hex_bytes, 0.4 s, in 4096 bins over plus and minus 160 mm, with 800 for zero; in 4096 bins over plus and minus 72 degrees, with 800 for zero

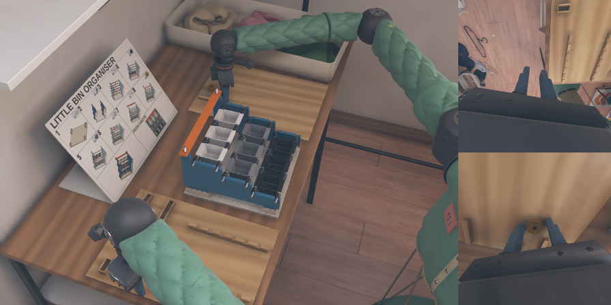R -21 1082 1296, 0 100 0, 18 0 -98, 46. L -170 879 468, 0 100 0, 60 1 80, 22. Camera 1105, 0 73 69, 100 0 0

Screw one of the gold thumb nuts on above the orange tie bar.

800803804806802800CD3800800800800800800CD8
